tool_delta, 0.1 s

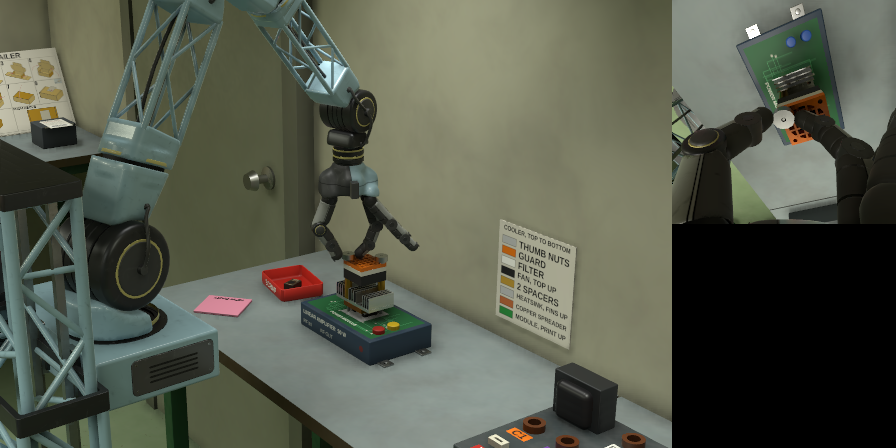R 21 714 1989, 0 100 0, 98 0 19, 23, tips 0 -24 176, 30 121 160, 0 22 178, -30 121 160. Camera 896, 0 32 95, 100 0 0

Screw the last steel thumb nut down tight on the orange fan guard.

R500500500500500500483t500506498i500503497m500490497r500503497
